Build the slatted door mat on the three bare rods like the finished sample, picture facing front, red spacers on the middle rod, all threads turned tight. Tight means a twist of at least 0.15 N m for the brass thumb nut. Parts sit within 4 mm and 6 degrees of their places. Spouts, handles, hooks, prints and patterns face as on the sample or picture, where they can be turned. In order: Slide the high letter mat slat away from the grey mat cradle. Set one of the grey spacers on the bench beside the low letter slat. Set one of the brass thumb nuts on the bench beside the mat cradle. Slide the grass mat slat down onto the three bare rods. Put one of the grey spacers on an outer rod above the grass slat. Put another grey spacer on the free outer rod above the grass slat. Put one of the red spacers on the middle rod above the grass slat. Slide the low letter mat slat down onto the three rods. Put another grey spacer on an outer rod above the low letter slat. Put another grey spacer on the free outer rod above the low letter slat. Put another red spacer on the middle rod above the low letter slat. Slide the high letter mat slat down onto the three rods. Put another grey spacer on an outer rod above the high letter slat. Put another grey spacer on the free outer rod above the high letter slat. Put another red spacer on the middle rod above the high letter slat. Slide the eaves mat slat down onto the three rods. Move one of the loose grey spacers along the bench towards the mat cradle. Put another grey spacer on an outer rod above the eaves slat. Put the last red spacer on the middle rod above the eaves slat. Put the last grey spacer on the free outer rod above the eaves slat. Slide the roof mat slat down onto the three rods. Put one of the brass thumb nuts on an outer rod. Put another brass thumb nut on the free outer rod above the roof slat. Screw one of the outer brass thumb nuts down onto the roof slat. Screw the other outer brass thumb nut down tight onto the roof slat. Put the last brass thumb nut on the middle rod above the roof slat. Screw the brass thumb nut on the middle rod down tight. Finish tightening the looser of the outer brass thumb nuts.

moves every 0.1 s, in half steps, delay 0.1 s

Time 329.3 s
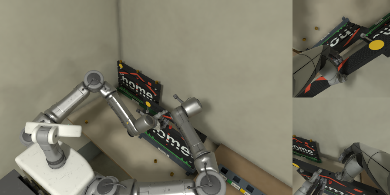C543 R552709456467589531568500573039t514523634i525579635m507579635r489543571e560680333 L537732464569500572500400500040t514478634i525422635m506421635r489421631e436674468

R475498508 Lt500464488
Lt500464488
R496498499 Lt500464488
Lt500464488
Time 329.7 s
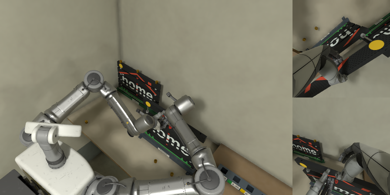C543 R548710458467589531568500573039t514523634i525579635m507579635r489543571e560680335 L537732464569500572500400500040t514478634i525422635m506421635r489421631e436674468

R496498499 Lt500464488
R496508499 L496498499t499464488
R498520498 L496502499t499464488
R497534497 L498504498t499464488
R497546497 L498506498t499464488
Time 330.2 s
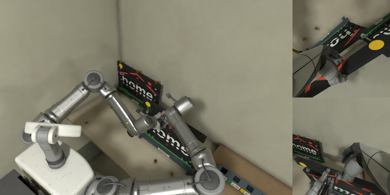C543 R548713458467589531568500573039t514523634i525579635m507579635r489543571e561682335 L537733464569500572500400500040t514478634i525422635m506421635r489421631e437675468

R497552497 L498508498t499464488
R498554498 L496510501t499464488
R498550498 L496508501t499464488
R496546499 L496508499t499464488
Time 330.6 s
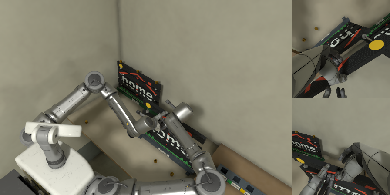C543 R548725457467589531568500573039t514523634i525579635m507579635r489543571e562687334 L537735464569500572500400500040t514478634i525422635m506421635r489421631e437676468

R496536499 L496506499t499464488
R496528499t500501500i500499500m500499500 L496502499t499464488
R498518498t501505500i500495500m500496500 Lt499464488
R498508498m500495500 Lt499464488
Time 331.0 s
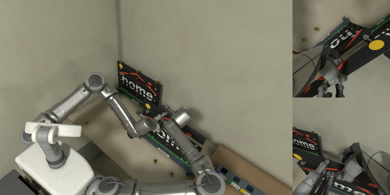C543 R548732457467589531568500573037t514524634i525577635m507577635r489543571e563690334 L537736464569500572500400500040t514478634i525422635m506421635r489421631e437677468

R496502499t501505500i500495500m500495500 Lt499464488
Rt501504500i500495500m500495500 Lt499464488
Rt501504500i500495500m500495500 Lt499464488
Rt501504500i500495500m500495500 Lt499464488
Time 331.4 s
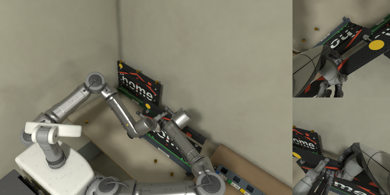C543 R548733457467589531568500573026t515530634i525571635m507571635r489543571e563690334 L537736464569500572500400500040t514478634i525422635m506421635r489421631e437677468

Ri500495500m500495500 Lt499464488
Rt501503500i500495500m500495500 Lt499464488
Rt501504500i500494500m500495500 Lt499464488
Rt500504499i500497499m500498499 Lt499464488
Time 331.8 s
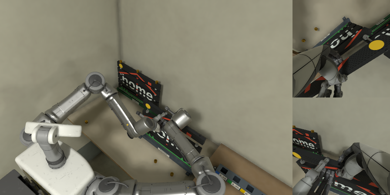C543 R548732457467589531568500573018t516533634i526566636m507566636r489543571e563690334 L537736464569500572500400500040t514478634i525422635m506421635r489421631e437677468

Rt502517495i498492497m499492496r500500498 L498498500t498469491i498517496m500511497r500505499
Rt503530488i497486494m499486493r500500497 Lt499487497i499507499m500505499r500502500
Rt504535484i497482492m499483491r500500497 Lt500501500i500499500m500499500r500499500
Rt504533485r500500497
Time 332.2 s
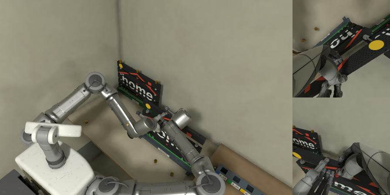C543 R548733457467589531568500573014t516535634i525565635m507566635r489543569e563690334 L537736464569500572500400500042t514479634i525421636m506421636r489421632e437677468

Rt504534485i497481493m499482492r500500497 Li500499500m500499500r500499500
Rt504533485r500500497 Lt500500499i500499500m500499500r500499500
Rt504534485r500500497 Lt500501500i500498500m500498500r500497500
Rt503534485r500501497 Lt499506500i500494500m500494500r500494500
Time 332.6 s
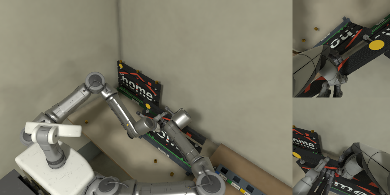C543 R548733457467589531568500573014t516535634i525565636m506565635r489543565e563690334 L537736464569500572500400500045t514481634i525419636m506419636r489419632e437677468

Rt503534485i497481492r500501497 L496498499t499508500i500492500m500492500r500492500
Rt503534485r500501497 Lt499506500
Rt503534485r500501498 Li500497500
Rt503534485
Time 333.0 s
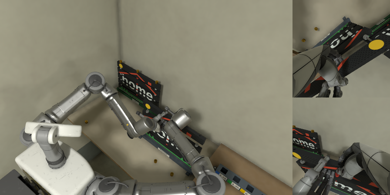C543 R548733457467589531568500573014t516535634i525565636m506565635r489545561e563690334 L537736464569500572500400500061t512488634i525411636m506411636r489411632e437677469

Rt503534485r500502499 Lt500499500
Rt503534485 L490498492
Rt503534485 L479498482
Rt503534485 L471496472
Rt503534485 L466496467
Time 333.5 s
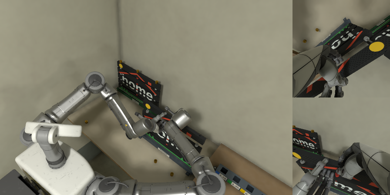C543 R548733457467589531568500573014t516535634i525565636m506565635r489547560e563690334 L534736461569500572500400500060t512487634i525411636m506411636r489411632e437676469

Rt503534485 L474498477
Rt503534485 L488500491
Rt503534485
Rt503534485
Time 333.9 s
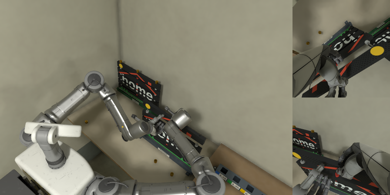C543 R548733457467589531568500573014t516535634i525565636m506565635r489547560e563690334 L531736458569500572500400500060t512487634i525411636m506411636r489411632e437676468

Rt502534485
R496500499t502534485e500496502 L493496495
R496508499t502534485 L488496491
R496518499t502534485m499483491 L487498489
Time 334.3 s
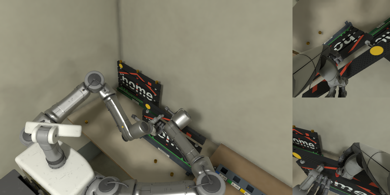C543 R548734457467589531568500573014t516535634i525565636m506565635r489547560e563690334 L530736457569500572500400500060t512487634i525411636m506411636r489411632e437675468

R496530499502500500500t502534485 L488498491
R498532498t502534485 L492498492
R495526497t502534485
R495516497500500498500t502534485m501483491
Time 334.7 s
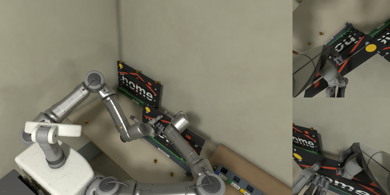C543 R548741457467589531568499573014t516535634i525565636m505565635r489547560e564693334 L529736456569500572500400500060t512487634i525411636m506411636r489411632e437675468

R496508499t502534485
Rt502534485
Rt502534485
Rt502534485 L496498501
Rt501534485
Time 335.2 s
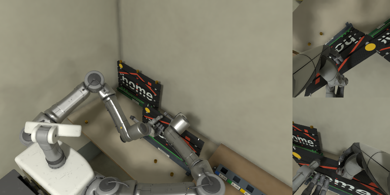C543 R548742457468589531568499573014t516535634i525565635m507565635r489547560e564694334 L529736456569500572500400500060t512487634i525411636m506411636r489411632e437675468

Rt501534485
Rt501534485 Lt500501500i500498500
Rt501534485 Lt499506501i500492501m500496500r499508498
Rt501534485 Lt498515501i500484501m500488500r499530485
Rt501534485 Lt497519500i500484500m500481500r499542464
Rt501534485 Lt497516498i500486498m500481499r501535451
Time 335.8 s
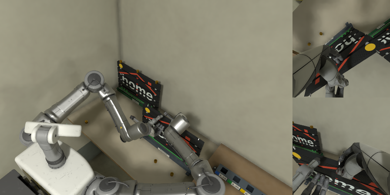C543 R548742457468589531568499573014t516535634i525565635m507565635r489547560e564694334 L529736456569500572500400500081t511497635i525398637m506403636r488432623e437675468

Rt501534485 Li500492498r501515457
Rt501534485
Rt501534485
Rt501532487i497483493m498484492 Lt500499500i500500501m500501500
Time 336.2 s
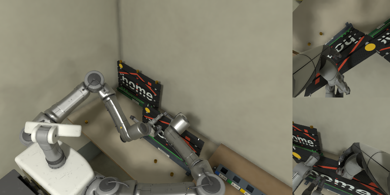C543 R548742457468589531568499573014t516535634i525565635m507565635r489547560e564694334 L529736456569500572500400500104t509509633i525388635m506387635r489457573e437675468

Rt500516495i499492497m499492497 L484502504497500503500t501494501i500506501m500505501r500500499
Rt500499500i501500500m501500500 L468510511494500508500t501490501i500511501m500508501
Ri500501500m501500500 L446520525488500511500t502489501i500510500m500510500
Rm500501500 L426528535483500516500t502489500m500511499
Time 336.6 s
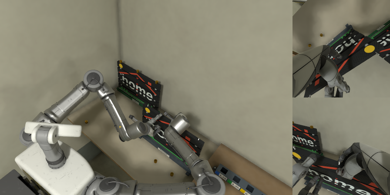C543 R548741457468589531568499573017t516533634i526566636m508566636r489547560e564694334 L525738458569505572503400503090t510502634i525398637m506394636r489457571e432675472

R498496498t500500499i499501500 L413534542478500519500t502490500i501504499m500511500
R499490496t500499500i500501500m500501500 L407536544476500522500t502490500i501507500m500511500
R502478491t499496499i500505499m500505499r500499501 L405538544476498522500t502490500i500510500m500511500
R509466486t499492500i500508500m500509499r500498505 L405536544476498522500t502490500i500511500m500511500e419496539
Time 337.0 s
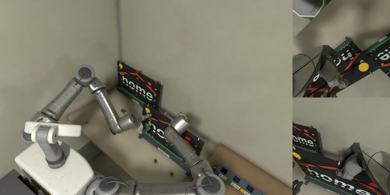C543 R549740456468589531568499573021t515531634i525568635m507568636r489547560e564693333 L505748467567528569519404521063t512487634i526407636m506410635r489457571e416675483

R514460470500498498500i500508500m500509500r500499506 L405538544477498524500t502490500i500511500m500511500
R514462452497494495500t500499500i500502500m500502500r500499506 L405538544477500524500t501491500i500511500m500511500
R508478428496490491500t500500501i500501500m500501500r500499505 L406538546476500522500t501493500i500511500m500505500
R504496411493486489500r500498505 L406538546476498522500t500498500i500505500m500504500
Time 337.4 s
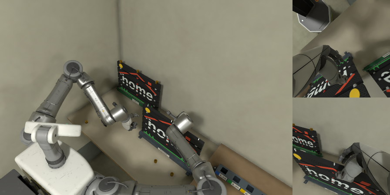C543 R552733449469590529566498575033t515526634i525575635m507575635r489545567e562688323 L488756475562547563532412534041t514477634i526419636m506422635r489457571e397674490

R497516408491484488500 L408540546479498523500t500501500m501500500
R493534415491482486500 L408540546479498523500t500497499i500503499m500504499r500500499
R491560432491480486500 L408540548476498522500t500499500i500502500m500501500r501500500
R491582453491480486500 L408540548476498522500t500497500i500502500m500501500
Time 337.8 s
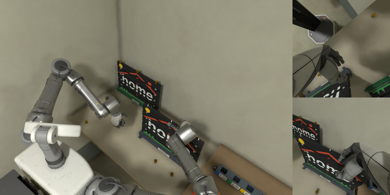C543 R552738431475595521556496583034t514526635i525575635m507576635r489543571e558687308 L468765484552565555545424548034t514475634i526424635m507425635r489457571e380676494

R495598468491482486500e503520495 L408540548477500524500t500492498i499505499m500503499r500500498e444508505
R496606474491482486500 L408540548477500524500t500499500i500501500m500501500r499500500e451508503
R498608474491482486500 L408540548477498524500t500502500i500498500m500499500e456514504
R496608474493480485500 L408540548479498523500t499504501m500498501e462520505
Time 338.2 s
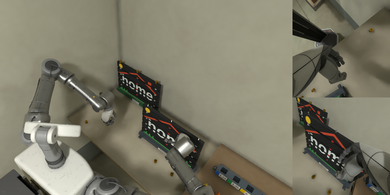C543 R551760423483598512544497590034t514526635i525575635m507576635r489543571e559692307 L449774494541581542555442560028t515471633i525427635m507426635r489457570e368678495

R498608474493482485500 L408542548479498523500e468524505
R498608474493482485500 L410540545479500523500e475526506
R497606476491482486500 L408542548477500524500e481530506
R499600478493484485500 L408542548477498524500e487532507
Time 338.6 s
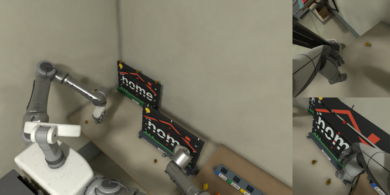C543 R552783418493600505531498595034t514526635i525575635m507576635r489543571e561702310 L430784503527592527563462568033t515474634i526424635m507424635r489457571e361683495

R497578480495486489500 L408542548479498523500e494534508
R498554484496490493500 L410542547479500523500e504536509
R498530490497496495500 L412542547479500523500e509540510
L418540543481500523500e512540509
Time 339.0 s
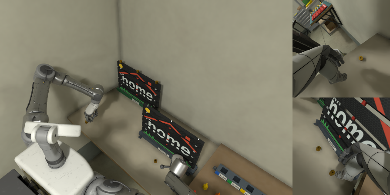C543 R552798414500600500522500597034t514526635i525575635m507576635r489543571e562709311 L410793512512599511567484573033t515474634i526424635m507424635r489457571e359690497

R498500500500500500500 L432532536486500518500e514536509
L452522525491500512500
L474510512495500507500
L488504503
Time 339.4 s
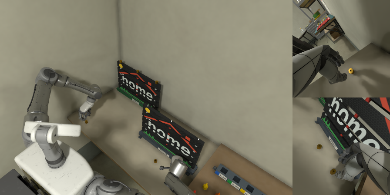C543 R552799414500600500522500597034t514526635i525575635m507576635r489543571e562709311 L397799519501600500567500574033t515474634i526424635m507424635r489457571e360696498

hold
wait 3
R500498498
L502498500
R502498498
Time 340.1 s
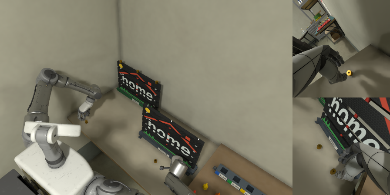C543 R552799414500600500522500597034t514526635i525575635m507576635r489543571e562709311 L397799519500600500568500574033t515474634i526424635m507424635r489457571e360696498

hold
hold
R498500498 L498500498
R498508498 L498508498
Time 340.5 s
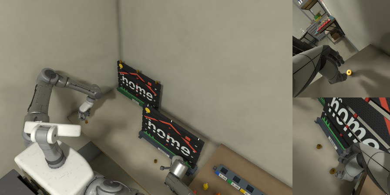C543 R553799414500600500522500597034t514526635i525575635m507576635r489543571e562709311 L397800519500600500568500574033t515474634i526424635m507424635r489457571e360696498

R498518498 L498518498
R500532498 L498530498
R500540498 L498538498
R500542498 L498540498
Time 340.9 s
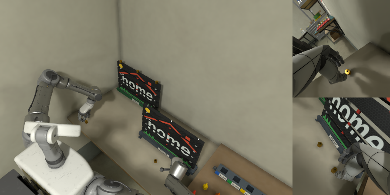C543 R553805414500600500522500597034t514526635i525575635m507576635r489543571e562713312 L397805519500600500568500574033t515474634i526424635m507424635r489457571e362700499

R502538498 L498536498
R499532496 L498528498e519518504
R499524496t501503500i500498500m499499500 L498522498t500498500i500501500m500502500
R498514498502498500500t501507500i500495500m500495500 L498512498500502500500t501495500i500504500m500505500
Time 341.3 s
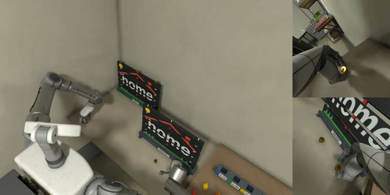C543 R553812414500600500522500597033t515526635i525575635m507576635r489543571e562719313 L397812519500600500567500574033t515474634i526424635m507425635r489457571e364704499

R498506498i500495500m500495500 L498506498m500505500
Rt501506500i500495500m500495500 Lt501496500i500505500m500505500
Rt501505500i500495500m500495500 Lt500497500i500505500m500505500
Rt501505500i500495500m500495500 Lt500497500i500505500m500505500
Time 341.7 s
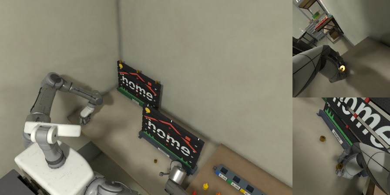C543 R553813414500600500522500598019t516534635i525569636m507570635r489543571e562720312 L397813519500600500568500573021t515468634i526430635m507431635r489457571e365704500

R500500500t501505500i500494500m500495500 Lt500497500i500505500m500505500
Rt500500499i500499499m500495500 L498500498t500497500i500505500m500505500
Rt500500499i500500499m500495500 Lt500501500i500505500m500505500
Rt501506498i499496499m500499499 Lt500498499i500501499m500501499
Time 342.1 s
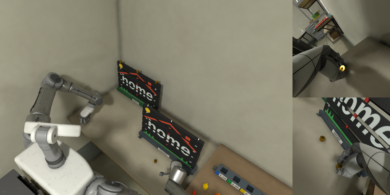C543 R553813414500600500522500598016t516534635i526567635m507564636r489543571e562720313 L397813519500600500568500573015t516468634i526435636m507437636r489457571e364704500

Rt502513497i499493499m500498498r500501498 Lt501490497i499503498m500503498r500500498
R498496498t501513497r500500497 L500498500t502482495i499504498m500505497r500500497
R498488498t501513497i499493498m499496498r500500497 L500488500500498500500t502482495i499507498m500507497
R500474498t501513496i499492497m499495498r500500497 L500474498t501485496r500500497
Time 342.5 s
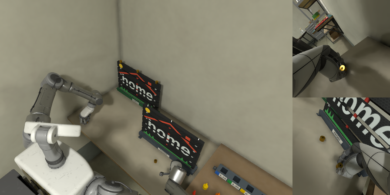C543 R553813414500600500522500598013t516536634i526566636m507565635r489543568e562719312 L397813519500600500568500574013t516464633i526434635m507437635r489457568e364704499

R500452498500494500500t501514496i498491497m499494498r500500497 L505460497500492500500t501486496i498509498r500500497
R498430498500488500500t501514496r500500497 L513448495500482500500t501486495i498509497r500500497
R500410502500482500500t501515496m500494498r500501497 L525442492500470500500t501485495r500499497
R502396502500476500500t501516495i498490497r500501497 L531440491500460500500t501485495r500499497e503472497
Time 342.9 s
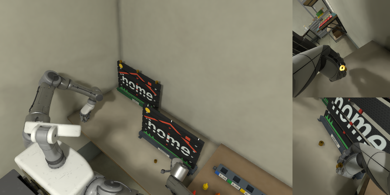C543 R553797414500600501512499599012t516537635i526566636m506565635r489544564e562708311 L401801518500600500555500583013t516465634i526435635m507437635r489456564e362699499

R504388501500472500500t501517495m500494497r500501497 L539438489500454500500t501485495r500499497e505470497
R504386501498472500500t501518494i498488497m500493497r500501497 L539438489500452500500t501485496r500499497e501472496
R504386501498470500500t501518494 L540438489500452500500t501485496e497474495
R502384502498470500500t501518494i498488496r500501499 L539438491500450498500t501485496r500499499e495474495
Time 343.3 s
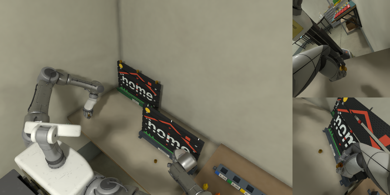C543 R555776414500600500494500600012t516537635i526566636m506564635r489545561e558690308 L408790516499600501528500596013t516465634i526435635m507437635r489455561e361692498

R502384502500470498500t501518494r500501499 L540438489498450498500t501485495m499507497r500498499e494472493
R500384502500470500500t501518494 L540438489498450498500t501485495
R502384502498468500500t501518494i498489496 L540438489500452500500t501485495
R503382503498468500500t501518494 L539438489500452500500t501485495
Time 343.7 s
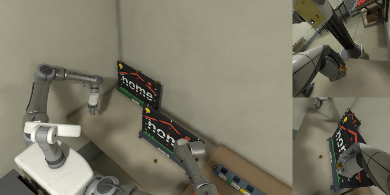C543 R555753415501600501472499596012t516537635i526565636m506564635r489546560e555682305 L417777514499600500492500600013t516465634i526435635m507437635r489453560e358686496

R505388505498468500500t501518494e499472523 L539438489500452500500t501485495e487468489
R512396509498470500500t501518494 L539438489500450498500t501485495e481474490
R533418519498470500500t501518494 L540438489500450498500t501485495e475482489
R556444530498470500500t501518494 L539438489500452498500t501485495
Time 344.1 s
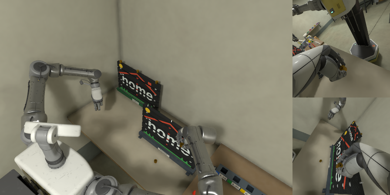C543 R559732417501600501452500588012t516537635i526565636m506564635r489546560e555677311 L426764512499600500457500590013t516465634i526435635m506437635r489453560e353679493

R577472540498470500500t501518494 L539440491500452498500t501485495
R589490547500470500500t501518494 L543438490500452498500t501485495e476480487
R591498549500472500500t501518494 L540438489500452500500t501485495e478480486
R584500544500474498500t500518494 L538438487500452500500t500485495e486470485
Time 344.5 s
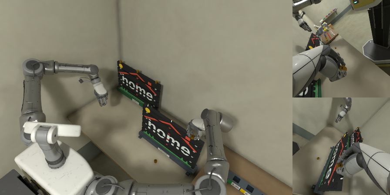C543 R576729426499600501434499575012t516537635i526565636m506564635r489546560e560679330 L435752510499600500429500570013t516465634i526435635m506437635r489453560e348674490

R563498533500480498500t500518494i498488496 L538436487500450498500t500485495e492462481
R541498519500488498500t500518494 L538436487500450498500t500485495e495458479
R518498508500494498500t500518494 L536438488502452498500t500485495e501456479
Rt500518494 L538438487502452500500t500485495
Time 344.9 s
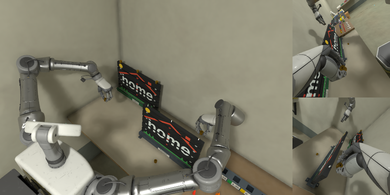C543 R586729432499600501426499567012t516537635i527565636m506564635r489546560e561681344 L444739508500600500409500541013t516465634i526435635m506437635r489453560e346665485

Rt500518494 L542442486500450500500t500485495
Rt500517494 L546448485500450498500t500485495
R500498498t500517494 L554464486500452500500t500485495e546434469
R500498498t500517494 L560478484500452500500t500485495e565432469
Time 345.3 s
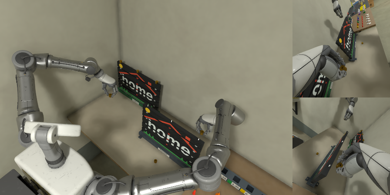C543 R586729432500600500426499567012t516537634i527565636m506564635r489546560e561681344 L453729506500600499400500507013t516465634i526435635m506437635r489453560e351653479

Rt500517494 L568490482502450500500t500485495e577436468
Rt500517494 L570496482502450500500t500485495e589440465
Rt500517494 L569500480502450500500t500485495e601440458
Rt500517495 L569500480502452500500t500485495e605448457
